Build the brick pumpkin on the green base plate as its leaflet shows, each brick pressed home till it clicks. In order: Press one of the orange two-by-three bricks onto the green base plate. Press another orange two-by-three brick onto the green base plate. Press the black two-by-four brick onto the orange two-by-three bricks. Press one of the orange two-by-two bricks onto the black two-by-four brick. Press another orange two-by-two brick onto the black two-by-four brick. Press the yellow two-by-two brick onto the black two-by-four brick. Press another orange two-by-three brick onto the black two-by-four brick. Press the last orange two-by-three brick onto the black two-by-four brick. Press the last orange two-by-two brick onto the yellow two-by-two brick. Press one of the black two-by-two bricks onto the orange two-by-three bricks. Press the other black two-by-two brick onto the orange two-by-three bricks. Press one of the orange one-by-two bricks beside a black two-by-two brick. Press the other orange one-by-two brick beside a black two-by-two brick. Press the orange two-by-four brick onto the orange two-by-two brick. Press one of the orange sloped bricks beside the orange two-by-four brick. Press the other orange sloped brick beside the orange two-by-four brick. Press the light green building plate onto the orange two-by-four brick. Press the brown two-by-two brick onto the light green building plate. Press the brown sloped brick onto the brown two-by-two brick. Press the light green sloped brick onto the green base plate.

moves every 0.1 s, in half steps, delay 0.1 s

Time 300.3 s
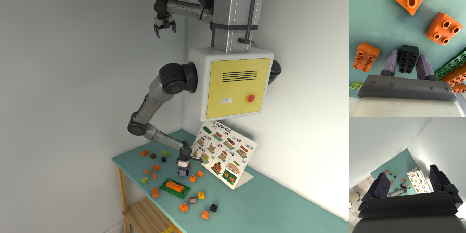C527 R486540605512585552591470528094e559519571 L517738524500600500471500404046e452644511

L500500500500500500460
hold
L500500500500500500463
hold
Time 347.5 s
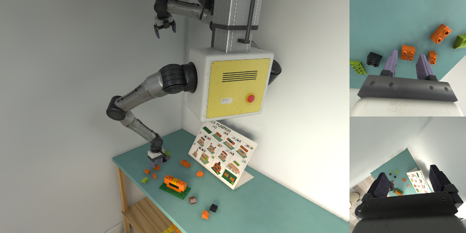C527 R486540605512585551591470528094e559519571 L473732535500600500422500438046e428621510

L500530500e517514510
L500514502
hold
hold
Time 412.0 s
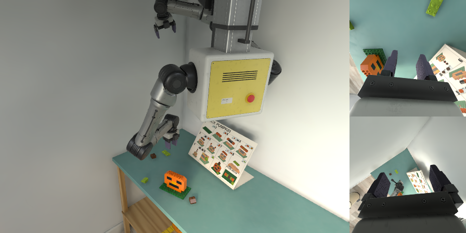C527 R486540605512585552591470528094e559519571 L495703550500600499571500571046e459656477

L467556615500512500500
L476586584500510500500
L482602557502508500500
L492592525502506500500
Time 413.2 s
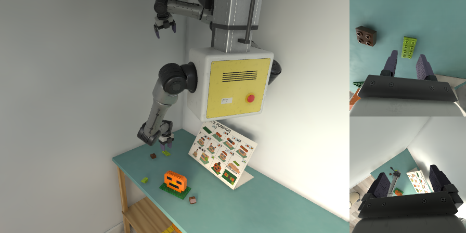C527 R486540605512585551591470528094e559519571 L487729577500600500578500563046e468654502

L502546502
L502542500
L500530500
hold
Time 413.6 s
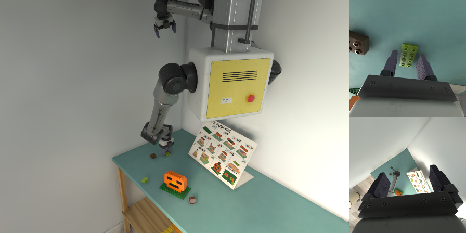C527 R486540605512585551591470528094e559519571 L488737577500600500577500563046e472655505

L500504500
L498500500
L498500500500500500460
L500500500500500500460
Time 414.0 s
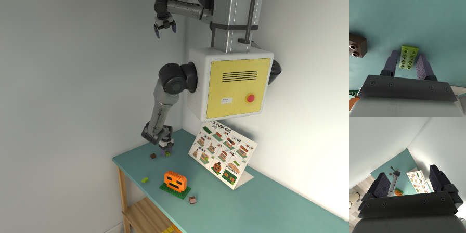C527 R486540605512585552591470528094e559519571 L488738577500600500577500563046e473655506

L500500500500500500460
L500500500500500500460
L500500500500500500465
hold
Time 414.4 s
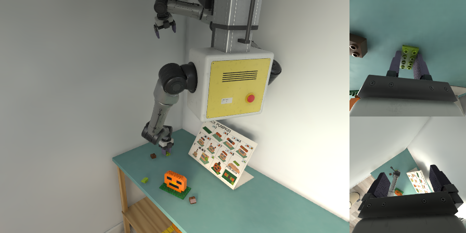C527 R486540605512585552591470528094e559519571 L487738577500600500577500563031e473655506

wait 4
L500484500
L501464494500498500500
L505442468500496500500e462504452
L512434437500492500500
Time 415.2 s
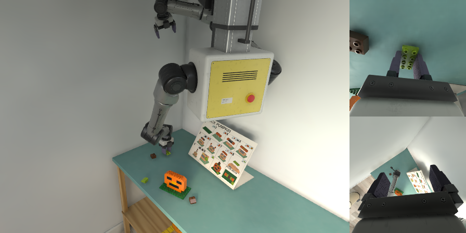C527 R486540605512585552591470528094e559519571 L488735577500600500577500564031e471655504

L518442401500490500500
L522456382498488500500
L525464372498486500500
L524466374498484500500
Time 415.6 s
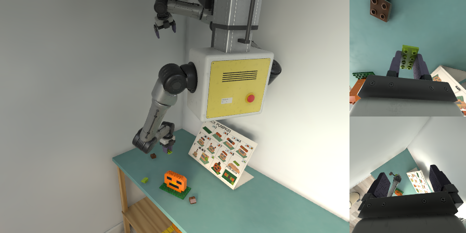C527 R486540605512585551591470528094e559519571 L491723560500600500573500569031e463657485

L524466374498484500500e479490389
L524464374500484500500e480482392
L525464372500484500500e485478390
L527464372498484500500e491472391
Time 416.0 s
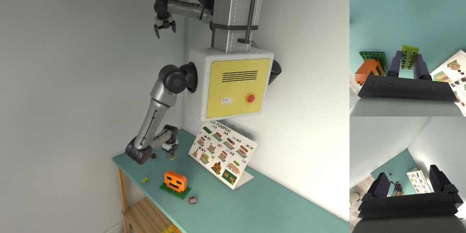C527 R486540605512585551591470528094e559519571 L495715534500600500565500576031e459655463

L525466372498484500500e492466395
L524464374500486500500e492458397
L524468378500488500500e491452403
L523472390500492500500
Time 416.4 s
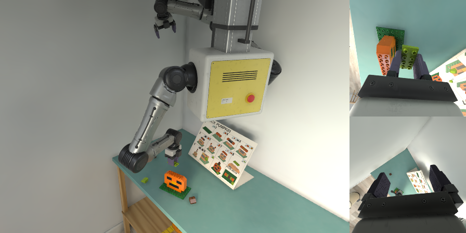C527 R486540605512585551591470528094e559519571 L500708508500600500556500583031e456648441

L516494423498494500500
L508516459
L503524486
L500520496
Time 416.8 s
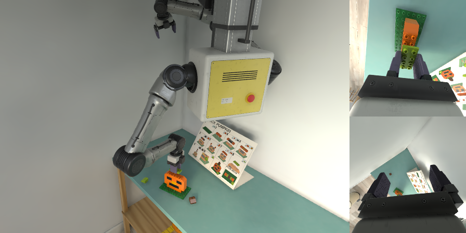C527 R486540605512585551591470528094e559519571 L503706492500600499552501585031e456641428

L500512498
L500508502
hold
hold
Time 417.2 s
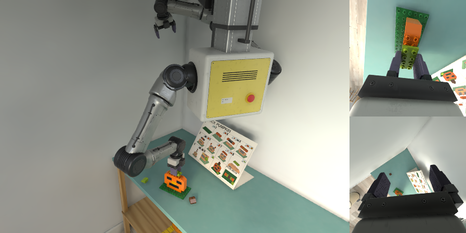C527 R486540605512585551591470528094e559519571 L504709491500600499552501585031e457641428

hold
L500506500
L500514500
L500518500
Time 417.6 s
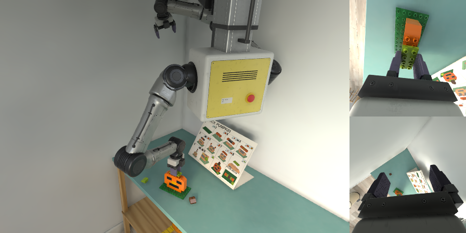C527 R486540605512585552591470528094e559518571 L503710491500600499552501585031e457641428

L500516500
L500516498
L500520498
L500522498
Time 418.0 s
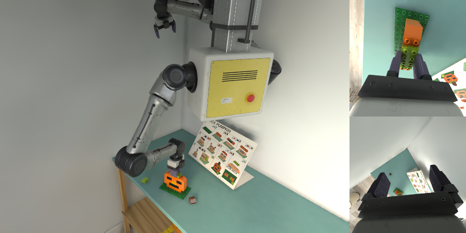C527 R486540605512585551591470528094e559518571 L503712491500600500552500585031e457642428

L500520498500500500500
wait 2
L500508498500500500511
L500502500500500500515
L500500500
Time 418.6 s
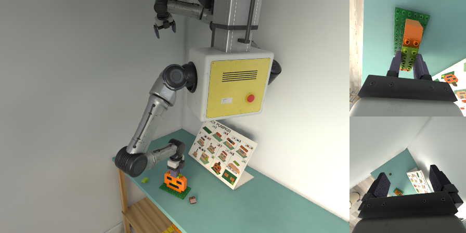C527 R486540605512585551591470528094e559519571 L503713491500600500552500585031e458642428

L500498500
hold
hold
hold
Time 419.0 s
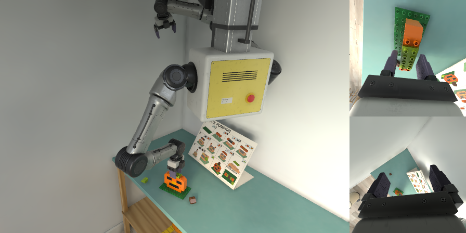C527 R486540605512585551591470528094e559519571 L503713491500600500552500585046e458642428

L500480500
L497462506
L480460536500506500500e475504526
L461474573500514500500e466516557
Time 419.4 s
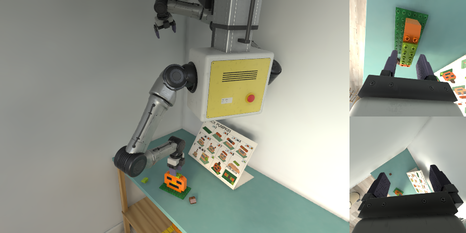C527 R486540605512585551591470528094e559518571 L503708492501600499552500585046e457641428

L445498607500520500500e466524583
L438520619500524500500
L438534623500526500500
L436534624500528500500
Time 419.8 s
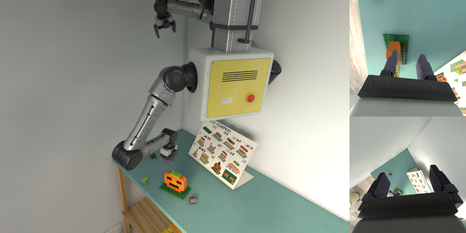C527 R486540605512585552591470528094e559518571 L492708513500600500564500576046e451645443

L436534624500530500500
L436534624502530500500
L436534622502528500500
L438534621500526500500
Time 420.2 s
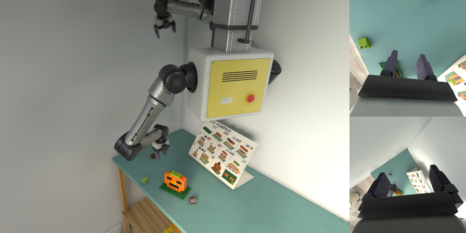C527 R486540605512585552591470528094e559519571 L479716539500600500579500561046e448649464

L438534621500524500500
L443532611502520500500
L460534577502512500500
L478534540500506502500
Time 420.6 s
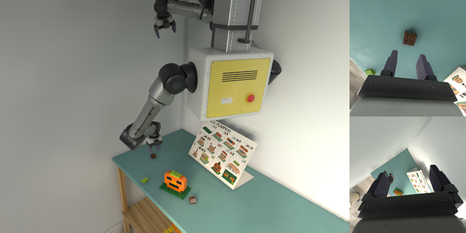C527 R486540605512585552591470528094e559519571 L467723562500600500588500548046e449649485

L493524511
hold
L500502500502500500500
L500500498
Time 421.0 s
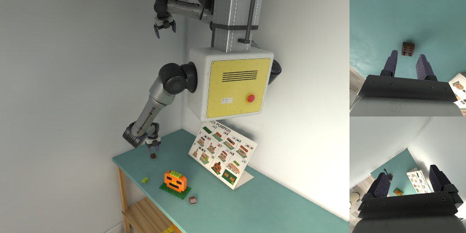C527 R486540605512585552591470528094e559519571 L465726565500600500588501547046e451650491

hold
hold
L500510500
L500522500
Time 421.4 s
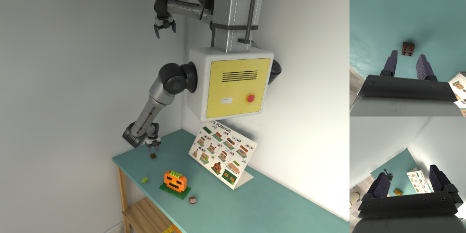C527 R486540605512585551591470528094e559519571 L465727565500600500588500547046e451650491

L502538500
L502548500e516506518
L502544500
L500530500
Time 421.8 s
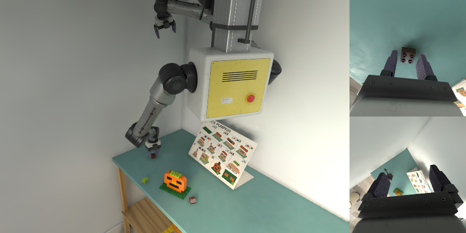C527 R486540605512585551591470528094e559519571 L466735565500600500588500547046e454651493

L500514500
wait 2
L500500500500500500460
L500500498500500500460
L500500498500500500460
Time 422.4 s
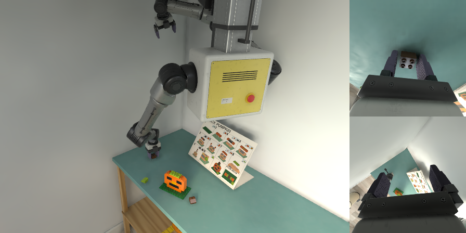C527 R486540605512585552591470528094e559519571 L466737565500600500588500547046e456651495

hold
L500500500500500500460
L500500500500500500465
hold
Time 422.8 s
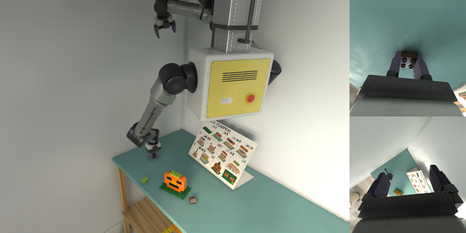C527 R486540605512585552591470528094e559519571 L466737565500600500588500547031e455651494

hold
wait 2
L500480500
L503458492500496500500
L518438464500490500500
